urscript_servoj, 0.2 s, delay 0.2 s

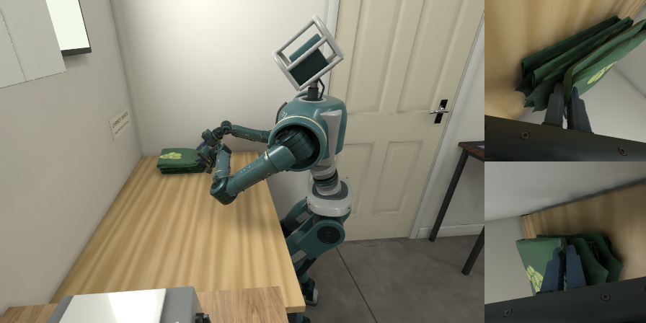R joints 34 30 -27 90 -152 58 -85, 644 -232 862, 76 15 -63, -58 -29 -77, 6. L joints 50 9 -73 88 0 -59 0, 575 -87 862, 81 -32 -49, 57 29 77, 7. Torso joints 360. Base. Camera -32 1008 1458, 29 -85 -44, -95 -31 -2
servoj([0.5859, 0.5168, -0.4767, 1.5712, -2.6465, 1.0128, -1.4776]) # right
rq_move(242) # right
servoj([0.8771, 0.1515, -1.2668, 1.5324, -0.0028, -1.0300, -0.0051]) # left
rq_move(239) # left
set_torso([0.360])
set_base([0.000, 0.000, 0.0000])

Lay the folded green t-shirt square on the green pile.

servoj([0.5900, 0.5239, -0.4753, 1.5747, -2.6272, 1.0331, -1.4795]) # right
rq_move(246) # right
servoj([0.8742, 0.1498, -1.2682, 1.5435, -0.0060, -1.0427, -0.0036]) # left
rq_move(242) # left
set_base([0.000, 0.000, 0.0001])
